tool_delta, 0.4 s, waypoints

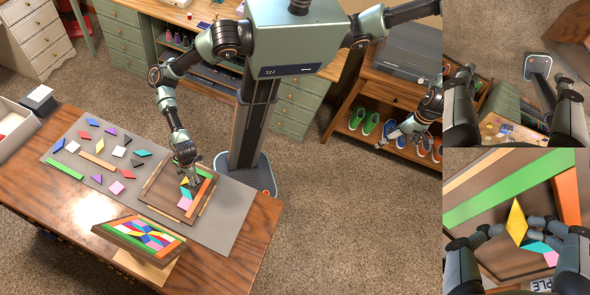R -81 1151 566, 0 100 0, 66 0 -75, 33, tips 0 -25 130, 12 24 131, -12 25 131. L 695 857 588, 0 100 0, -99 0 -16, 126, tips 0 75 145, 12 -74 147, -12 -74 147. Base. Camera 2084, 5 84 54, 100 -6 0

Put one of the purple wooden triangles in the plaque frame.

R487492452500500523502t500500500i500501500m500501500 L500500500500500500500 B500500500
